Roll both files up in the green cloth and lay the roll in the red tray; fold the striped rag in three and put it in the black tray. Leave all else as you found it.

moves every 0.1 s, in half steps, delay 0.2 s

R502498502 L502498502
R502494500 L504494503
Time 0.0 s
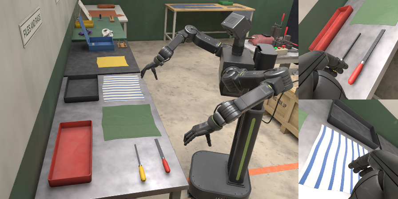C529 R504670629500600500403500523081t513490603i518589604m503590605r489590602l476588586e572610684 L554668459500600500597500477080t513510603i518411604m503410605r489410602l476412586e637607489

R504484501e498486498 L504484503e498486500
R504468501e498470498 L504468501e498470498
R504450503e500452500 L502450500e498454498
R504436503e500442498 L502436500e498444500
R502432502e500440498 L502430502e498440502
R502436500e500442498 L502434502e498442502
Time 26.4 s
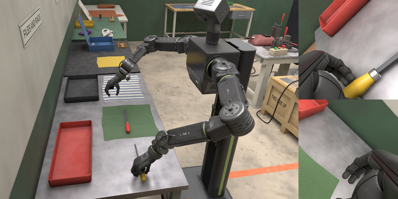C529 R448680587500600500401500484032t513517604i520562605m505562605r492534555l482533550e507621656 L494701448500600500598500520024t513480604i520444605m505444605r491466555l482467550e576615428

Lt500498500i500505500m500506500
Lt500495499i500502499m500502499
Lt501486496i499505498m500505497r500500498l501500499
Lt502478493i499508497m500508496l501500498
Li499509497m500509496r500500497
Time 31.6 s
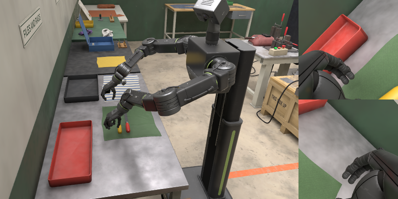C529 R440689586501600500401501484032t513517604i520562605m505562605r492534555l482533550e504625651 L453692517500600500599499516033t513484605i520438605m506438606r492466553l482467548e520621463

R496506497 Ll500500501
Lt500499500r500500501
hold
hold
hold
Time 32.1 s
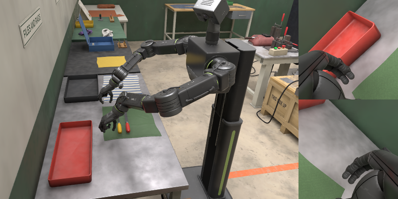C529 R438692585500600500401500484032t513517604i520562605m505562605r492534555l482533550e503627649 L451692513500600500599500516033t513483605i520438605m506438606r492466555l482467550e521621462

hold
R502498498
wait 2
R502514498500498500500 L500516498
R502532500 L498534500
R502544500 L498544500
R502544500 L498544500e496520515
R502538500 L500540500
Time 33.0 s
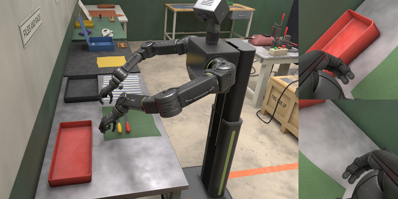C529 R438695585500600500401500484032t513517604i520562605m505562605r492534555l482533550e503629648 L450695513500600500599500516033t513483605i520438605m506438606r492466555l482467550e520624463

R504530499 L502532500500500502500
R504518501500500502500 L502520498
hold
hold
hold
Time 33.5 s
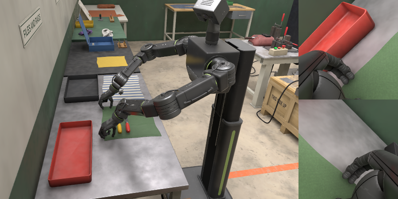C529 R437702585500600500401500483032t513517604i520562605m505562605r492534555l482533550e503632646 L450702513500600500599500516032t513483605i520438605m506438605r492466555l482467550e520626465

R500504498 Lt499500500m499500500
Rm500499501
hold
R502506500i501500501
Rt500501501
Rm500501501 Li501500500
hold
Rm500501500
hold
Ri500500499 Lt499500500
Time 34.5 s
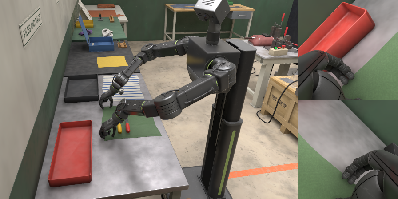C529 R438702585499600500401499483032t513517605i520561606m505561605r492534555l482533550e503632646 L450702513499600500599501516032t513483604i520438605m505438605r492466555l482467550e520626465

Rt500505499i500495499m500497500 Lt499497500i500503500m500502500
Rt500507500i500494500m500495500 L502506500t500495500i500505500m500505500
Ri500496500m500495500
R502504500t500505500i500495500m500495500 Lt500496500i500504500m500504500
Rt500506499i500495500m500495500 Lt500496500i500504500m500504500
Rt500507499i500495500m500495500 Lt500496500i500504500m500504500
Ri500495500m500495500 Lt500495500i500504500m500504500
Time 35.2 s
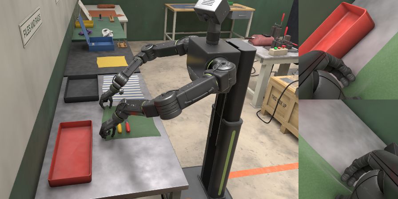C529 R438702585500600500401500483019t513523605i520554605m505555605r492534555l482533550e503632646 L450702513499600500599501516023t513479604i520444605m505444605r492466555l482467550e520626465

Rt500504500i500495500m500495500 L502504498t500495500i500504500m500504500
R502506498t500503500i500495500m500495500 Lt500495500i500504500m500504500
Rt500504500i500495500m500495500 Lt500495500i500504500m500504500
Rt500504500i500496500m500495500 Lt500495500i500504500m500504500
R502504500t500504500i500496500m500495500 Lt500494499i500504500m500504500
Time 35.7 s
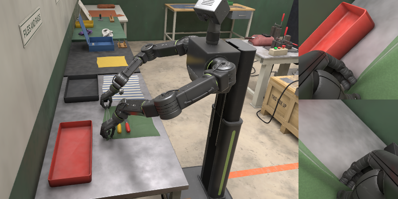C529 R438702585499600500401499483004t513530604i520546605m505547605r492534555l482533550e503632646 L450702513500600500599500516011t513474605i520450605m505450605r492466555l482467550e520626465

Rt500505500i500496499m500495500 L500506500t500494499i500505500m500504500
Rt500502500i500495499m500494500 Lt500494500i500505500m500504500
R502506500t500506498i499498499m500498499 L502506500i500505499m500505500
Rt500512496i498495498m499496497r500500499l500500499 Lt499500500i500506499m500505500
Rt501517494i497493497m499494496r500500497l501500498 Lm500506499
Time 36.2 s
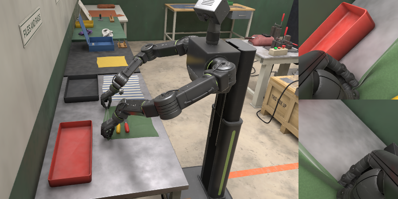C529 R437701585499600500401499483000t513529606i521542605m506542606r492534555l482533550e503632646 L450702513499600500599501516001t513469605i521456606m505456605r492466555l482467550e520626465

Rt501517494 L502506498t500495499i498502500m500502499
Rr500500498l501500498 Lt500488497i498502499m500503498r500500499l500500499
Rr500500498l500500498 Lt501483495i497505498m499505497r500500497l501500498
Rr500500498 Lt501482494i498506497m499507496
R502504500r500500498l500500498 Lr500500498l501500498
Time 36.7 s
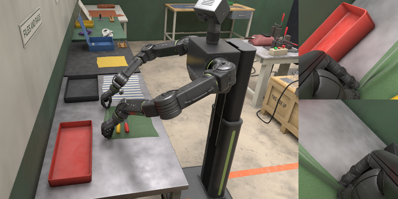C529 R438702585500600500401499483000t513530605i520542605m506543605r492534553l483533548e503632646 L450702513499600500599501516000t513470606i520458605m506458606r492466555l482467550e520626465

Rr500500498 Lr500500498l500500498
Rr500500498l500501498 Lr500500498l500500498
Rr500501498 Lr500500498l500500498
Rl500501498 Lr500500498l500499498
Lr500500498
R506494503r499501499l500501499 L506494499r500499498l500499498
R512476504 L514476502498500498500
R515466504 L518468503l500499499
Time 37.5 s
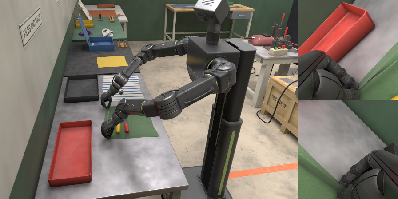C529 R438702585500600500401499483000t513530605i520542605m506543605r492534548l482534543e503632647 L450702513499600500599501516000t513470606i520459605m506458605r492466549l482466544e520626465

R514470504r500501499 L514472500r499499499
R510484504500500498500 L510484500
hold
Lr500499499
hold
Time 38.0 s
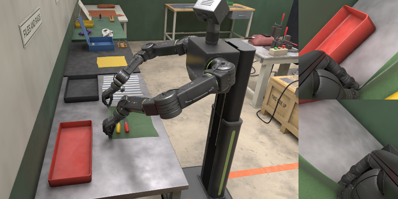C529 R440697585500600500401500483000t513530605i520542605m506543605r491536547l482535543e504630649 L452697513500600499599500516000t513469606i520459605m506458605r491465548l482465543e520624463

hold
hold
hold
R524484502 L524484502502500500500
R546472505502502502500 L544472505
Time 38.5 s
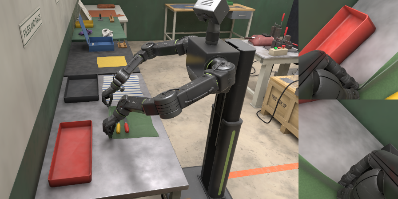C529 R440697586501600500401501483000t513531605i520542605m506543605r491536547l482535543e504630649 L452697513500600499599500516000t513469606i520459605m506458605r491464547l482465543e520624463

R564468508 L564468508
R573472511 L571474511e516486472
R577484512 L577484512e516490476
R577494512 L577494512e515498480
R575504510 L577502510e517506480
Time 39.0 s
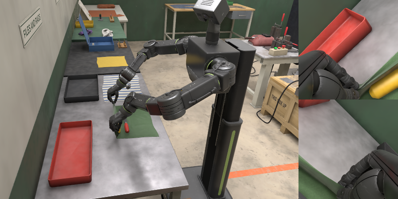C529 R451692587499600501401499484000t513531605i520542605m506542605r491536547l482535543e509628656 L463692515500600500599500516000t513469605i520459605m506458605r491464547l482465543e524621458

R573510509 L573510509e514510486
R567516509 L566518508
R557522509 L557522509
R538518506 L540518506
R522510503
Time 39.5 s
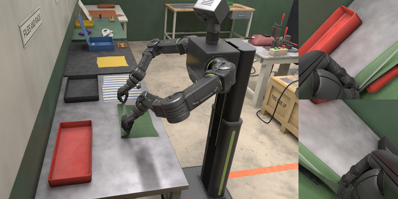C529 R465695590499600501401499484000t513531605i520542605m506542605r491536547l482535543e515629661 L478695517500600500599500516000t513469605i520459605m506458605r491464547l482465543e527624454

hold
R504500501
hold
hold
hold
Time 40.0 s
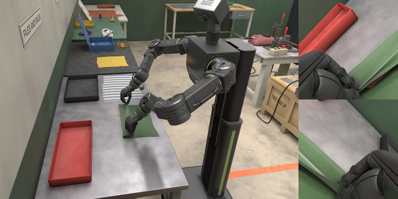C529 R468696590500600501401500484000t513531605i520542605m506542605r491536547l482535543e516629662 L480696518500600500599500516000t513469605i520459605m506458605r491464547l482465543e527625454

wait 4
Rt500515495i498494498m498494497 Lt501484495i499504498m499505497
R502496500t500506498i500502500m499502499r500500501l501499502 L502498498t501494497i500496500m500497499r500501502l500500501
R502492500t499493499i501513501m500514500r500498506l500499503 L502492498t500507499i501486501m500486500r500502505l501501505
R506484501t499486499i500515499m500519500r500498507l500499504 L506484499t500514499i501481500m500482500r500502507l501502506
R516474501t499485500i500517499 L516474502t500515500i500483500m499485500
R530466505t500491500r500500503 L530466505t500509500i500490499r500500504l500500503e497472495
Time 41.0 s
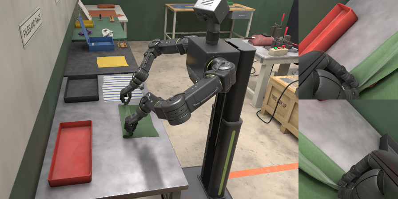C529 R468695590500600501401500484014t513526604i520551606m505554605r492534552l482534546e516629662 L480695518500600500599500516015t513474604i520448606m506446605r492466552l482467547e528624454

R555472509l500500501e519482521 L557472511r500500502l500500501e488462500
R579486512498498500500i500501500l500500501 L582486517e485460508
R597502515r500500501l500500501 L600502520e479466517
R601514516l500500501 L604514518e474472526
R595526515 L598528517e460470546
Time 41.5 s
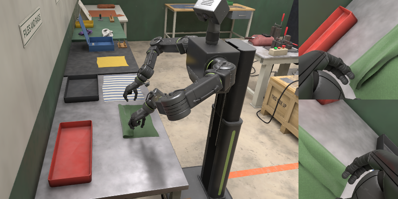C529 R479691592499600500401499484032t512517604i520562605m505561605r492534555l481534548e521626667 L492691520500600500599500516032t513483604i520438605m505438605r492466556l482467550e526618454

R581534513500500498500l501500501 L585536513e452466561
R555528509 L556530507e461474557
L528516502e477482533
Rl500499501 L512506500e490490515
L504502499500500500500
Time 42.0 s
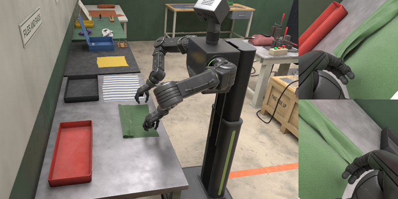C529 R494696595500600500401500484032t512517604i520562605m505561605r492534556l482534549e526628670 L507696523500600500599500516033t513483604i520438605m505438605r492466556l482467550e519613463

L504500499
hold
hold
R504514499 L500514500
R506530499 L498528500498500500500
R506536499 L498534498
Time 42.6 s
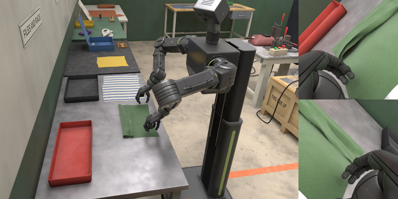C529 R494696595500600500401500484032t512517604i520562605m505561605r492534556l482533550e526628670 L507697523500600500599500516033t513483604i520438605m505438605r492466556l482467550e518612464

R506532499 L500530498
R504520501
L502508500
hold
R502508500
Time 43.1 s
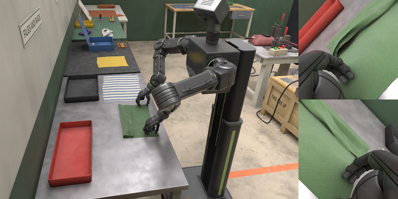C529 R495702595500600500401500483032t512517604i520562605m505561605r492534556l482533550e526631669 L507702523500600500599500516032t513483604i520438605m505438605r492466556l482467550e518616465

Li499501500
Ri499500500 Lm501500500
Rm501501501 Lm501500501
hold
Rt501499501
R502506500t500504500i500496500m500496500 Lt500495500i500504500m500505500
hold
R502504500t500504500i500496500m500496500 L502504498i500504500m500505500
Rt501504500i500496500m500496500 Lt501496500i500504500m500504500
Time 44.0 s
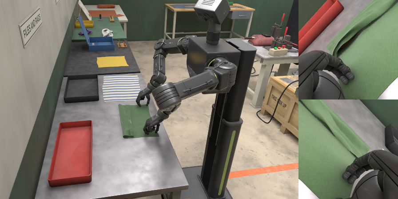C529 R495702594500600500401500483028t512518604i520560605m506559605r492534556l482533550e526631669 L507702523500600500599500516028t512482604i519441605m506441605r492466556l482467550e518616465

Rt501504500i500496500 L500502498t501496500i500504500m500504500
Rt500504500i500496500m500496500 Li500504500m500504500
Rt500504500i500496500m500496500 L500504498t500496500i500504500m500504500
Rt500504500i500496500 Lt500496500i500504500m500504500
Rt500504500i500496500m500496500 Lt500496500i500504500m500504500
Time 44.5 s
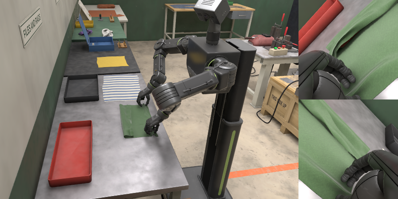C529 R495702594500600500401500483018t512523604i520554605m506553605r492534556l482533550e526631669 L507702523500600500599500516017t512477604i520446605m506448605r492466556l482467550e518616465

Rt500504500i500496500 Lt500496500i500504500m500505500
Rt500504500i500496500m500496500 Lt500496500i500504500m500505500
Rt500504500i500496500m500496500 Lt500496500i500504500m500505500
Rt500504500i500496500 Lt500496500i500505500m500505500
Rt500504500i500495500m500496500 Lt500495500i500505500m500505500
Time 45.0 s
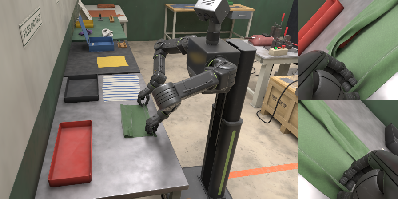C529 R495702594500600500401500483006t512529604i520548605m506548605r492534556l482533550e526631669 L507702523500600500599500516006t512472604i520452605m506454605r492466556l482467550e518616465

Rt500504500i500495500m500496500 L502504498t500498500i500505500m500502500
Rt500504500i500495499m500496500 Lt500499500i500506499m499500500
Rt500505500i500494498m500495500 L502504498t500495499i500503499m499503499
R502504500t500501500m500495500 Lt500491498i499503499m499505498r500500499
Rt500505498i499498499m499498499 Lt501486496i498504498m499507497r500500497l500500498
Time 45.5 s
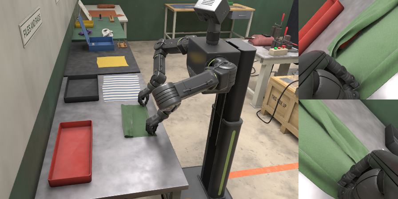C529 R495702594500600500401500483000t513532605i520543606m506544605r492534556l482533550e526631669 L507702523500600500599500516002t513471605i520458606m506456606r492466556l482467550e518616465

R502504500t501511497i498496499m499496498r500500499l500500499 Lt501484495i498505498m499508497
Rt501515495i497494498m499494497r500500497l501500498 Lm500507497r500500497l501500498
Rt502516495m499493497 Lt501485495l501499498
Rr500500497l501501498 Li498506498r500500498
Rm499493496l501500498 Lt501484495r500500498l500500498
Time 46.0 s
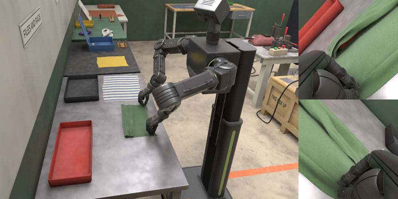C529 R495702594500600500401500483000t512532605i521541605m506543606r492534554l482533549e526631669 L507702523500600500599500516000t513470605i520459605m505459605r492466552l482467547e518616465

R502504502i498493497r500500498l500500498 Lm498507497r500500498l500500498
Rr500500498l500500498 Lr500500498
Rr500500498l500500498 Lr500499498l500500498
Rr500500498 Ll500499498
R500500502r500500498l500501498 L500500498
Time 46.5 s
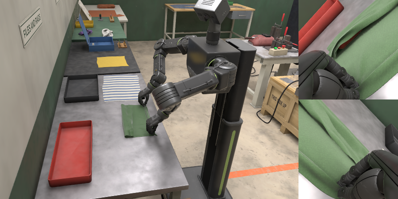C529 R495702594500600500401500483000t513533605i521541605m506543606r492534550l482533545e526631669 L507702523500600500599500516000t513469605i520459605m504460606r492466549l482466544e518616465

R496482501r500501498 L496482497r500499499
R494464501 L492464497l500499500
R496464501l500501499 L494462497
Rr500501499 Lr499499499
hold
hold
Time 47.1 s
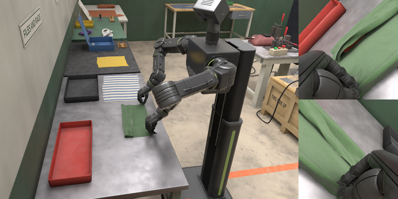C529 R494697595500600500401500484000t513533605i521541605m506543606r492534548l482535543e526629670 L506697523500600500599500516000t513468605i520459605m504460606r492465547l482465543e519613463

Rr499501499
hold
hold
R471482493 L471482493502500500500e503474496
R439462488502502500500 L441466489
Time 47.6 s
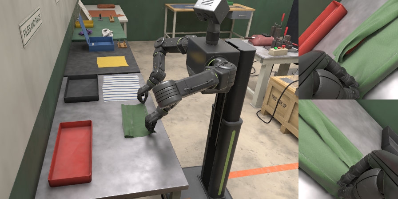C529 R494697595500600500401500484000t513533605i522541605m506543606r491536547l482535543e526629670 L506696523500600500599500516000t513468605i520458605m504460606r491464547l482465543e519613463

R416446483 L415448485
R410438482 L410440482e512434486
R407440483 L408440481e512438490
R407446483 L406446481e509446495
R403464483 L402462483e504472499
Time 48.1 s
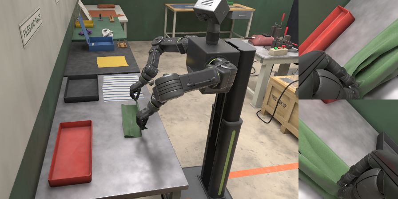C529 R480688592501600501401501484000t513533605i521541605m506543606r491536547l482535543e522626668 L492689520500600500599500516000t513468605i520459605m504460606r491464547l482465543e520604461

R400482482 L398482482e503506494
R399510484e458502461 L400510482
R407534485 L408534481
R425556488 L426556484
R447572492 L445572489
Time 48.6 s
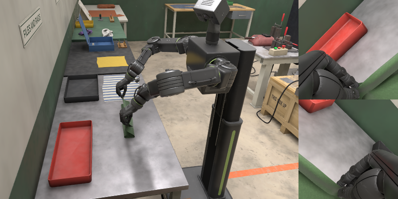C529 R457685588501600501401501484000t513533605i521541605m506543606r491536547l482535543e511625660 L469685517501600500599499516000t513468605i520459605m504460606r491464547l482465543e520601462

R472578496 L469576493
R490572498 L488572496e496574510
R500552500 L500550498
hold
hold
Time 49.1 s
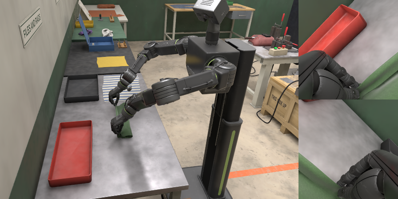C529 R450699587501600501401501484000t513533605i521541605m506543606r491536547l482535543e509631654 L462699516501600500599499516000t513468605i520459605m504460606r491464547l482465543e518613465

hold
hold
hold
R500498500t501511496i498497499m499496498r500500501 L498498498t500489496i499503499m501503498r500500501
R496496499500498502500t500495500i501510502m500511501r501498502l501499503 L494496497t499506500i502487502m502486501r501502502l500500502
R492490499t500476500i501527502m500527501r500499505l501498506 L490490496t499525501i502471502m501468501r501501504l501503504
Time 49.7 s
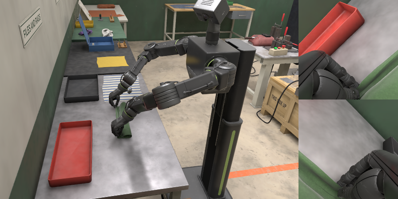C529 R450701587500600501401500484000t513533605i521541605m506543606r491536547l482535543e509632654 L462700515500600500599500516000t513468605i520459605m504460606r491464547l482465543e518615464

R492482499t500469500i499531500m500528500r500499507l500499504 L490484498t499532499i502469500m500466499r500501507l501502506
R496468497i499521498m500522498 L494468501i500477498m500476498
R500456498i498512498r500500504l500500501 L499456504t500512498i499484496l500500503
R512456502 L512456516i498493498
R527464506r500500501l500500501 L522464530i499497499r500500501
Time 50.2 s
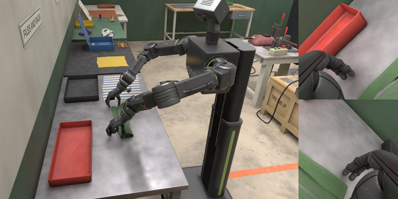C529 R448697587499600500401499483056t513505605i521572606m506574606r492534554l482533548e508630654 L460697515500600500599500516060t513498605i521427607m506423605r492466554l482467549e518612464

R539478510l500500501 L533480546
R549490512e517488523 L540490557e484498528
R553496512 L545496564
R553498510l501500501 L545498562
R539498508 L534498544
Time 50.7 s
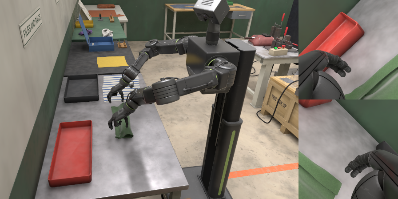C529 R455692589499600500401499484062t513502605i520576606m506577605r492534556l482533549e512627659 L465692523500600500599500516066t513500604i520422605m506421605r492466555l482467550e516610467

hold
hold
hold
R502500498 L502500498
hold
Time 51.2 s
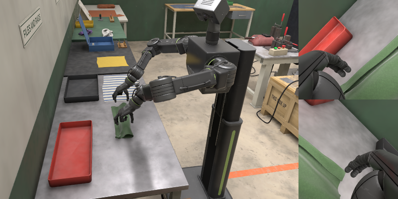C529 R460692590499600500401499484062t513502605i520576606m506577605r492534556l482533550e514627661 L470692530500600500599500516066t513500604i520422605m506421605r492466555l482467550e515611470

R506508499498500500500 L504508501
R512524500 L506524501
R516536501 L508538501
R516542499500500498500 L508542499
R514540500 L506538499e496522514
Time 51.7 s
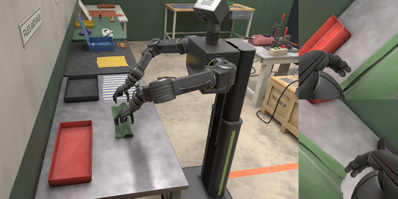C529 R462695590500600500401500484062t513502605i520576606m506577605r492534556l482533550e514629661 L471695530500600500599500516066t513500604i520422605m506421605r492466555l482467550e515614471

R510536500 L504532499
R506526499 L504522499
R504514499 L502512498
L502504498
hold
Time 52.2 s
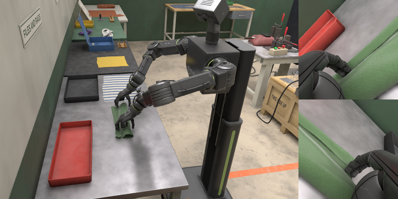C529 R463702590500600500401500484062t513502605i520576606m506577605r492534556l482533550e515632660 L471701530500600500599500516066t513500604i520422605m506421605r492466556l482467550e514617472

Rm500500501
Lm499500500
Rt500501500i500498500m500497501 Lt500496500i500504500m499503500
Rt500503500i500496500m500495501 Lt500494500i500506500m500505500
Rm500495500 Lt500494500i500506500m500505500
Rt500503500i500496500m500495500 Lt500494500i500506500m500505500
Rt500503500i500496500m500495500 Lt500495500i500506500m500505500
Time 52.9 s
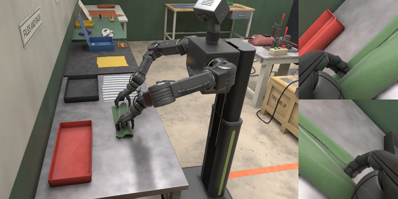C529 R463702590500600500401500484057t513504605i520573606m505574605r492534556l482533550e515632660 L471701530500600500599500516056t513495604i520427605m505425605r492466556l482467550e514617472

Rt500503500i500496500m500495500 Lt500495500i500505500m500505500
Rt500503500i500495500m500495501 Lt500495500i500505500m500505500
Rt500504500i500495500m500495501 Lt500495500i500505500m500505500
Ri500495500m500495500 Li500505500m500505500
Rt500504500i500495500m500495500 Li500505500m500505500
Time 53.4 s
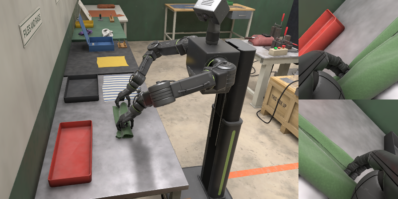C529 R463702590500600500401500484046t513509605i520567606m505567605r492534556l482533550e515632660 L471701530500600500599500516045t513490604i520433605m505432605r492466556l482467550e514617472

Rt499504500i500494500m500495500 Lt500499500i500505500m500505500
Rt499504500i500494500m500495500 Lt500499500i500505500m500505500
Rt500505500i500494500m500495500 Lt500499500i500506500m500505500
Rt500505500i500494500m500495500 Lt500499500i500506500m500506500
Rt500505500i500494500m500495501 Lt500499500i499506500m500506500
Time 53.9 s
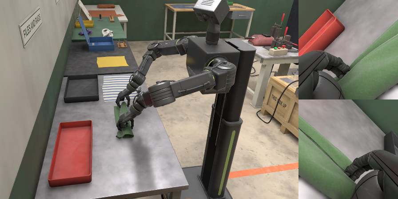C529 R463702590500600500401500484032t512514605i520559606m505559605r492534556l482533550e515632660 L471701530500600500599500516045t513494604i520436606m505436606r492466555l482467550e514617472

Rt500506500i500494500m500495501 Li499507499m500506499
Rt500506500i500494500m500495500 Lt500498500i500508499m500507499
Rt500506500i500494500m500494500 Lt500498500
Rt500506500i500494500m500495500 Lm500506499
Rt500506500i500494500m500495500 Lt500497501i499502500m500506500
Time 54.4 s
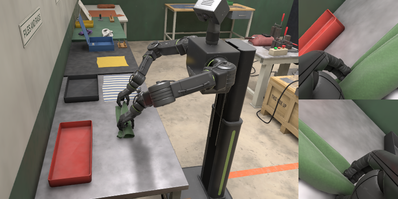C529 R463702590500600500401500484016t513522605i520550606m505551605r492534556l482533550e515632660 L471701530500600500599500516045t512498604i521441606m506441606r492466555l482467550e514617472

Rt500507500i500494500m500495500
Rt500507499i500494499m500495500 Lt500492501i499504499m499502499
R502502500500500500500t500509499i499494498m500494500 Lt501484500i499507498m499505497r500500498l500500498
Rt500504499i499494498m500494500 Lt501477499i499510497m499508496
Rt500510497i498495498m499497498 Lt501477498m500509496r500500498l501500498
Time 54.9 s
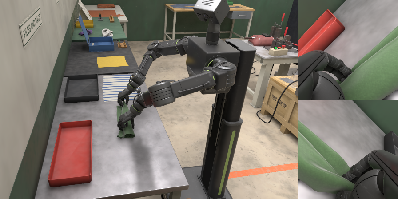C529 R463702590500600500401500484005t513527606i521543606m506545606r492534556l482533550e515632660 L471701530500600500599500516044t512500605i520443606m505442606r492466555l482467550e514617472

Rt501518494i497492497m499494496r500500498l500500499 Lm500509497r500500498l501499498
Rt502525492i496490496m499491495l500500498 Lr500500498
Rt502525491i496489495m499490495r500500497 Lt501478498i498510497r500500498l500500498
Rl501500498 Lm499510497r500500498l500500498
Rt502525491r500500498l501500498 Lr500500498
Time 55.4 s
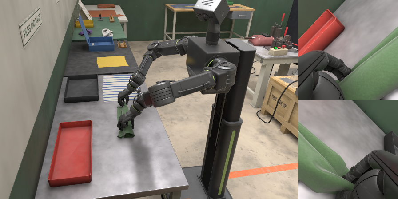C529 R463702590500600499401500484003t513527606i521541605m507543606r492534554l482533548e515632660 L471702530500600500599500516042t512497604i520443605m506442605r492466552l482466547e514617472

Rr500500498 Li499511497r500500498l500500498
Rr500500498l500500498 Lr500499498
Rr500500498l500500498 Lt501479498i499510497m500509497r500499498l500499498
Rr500500498 Lt501480498i499509498m500508498
Rr500500498l500500498 Li499509498r500499498
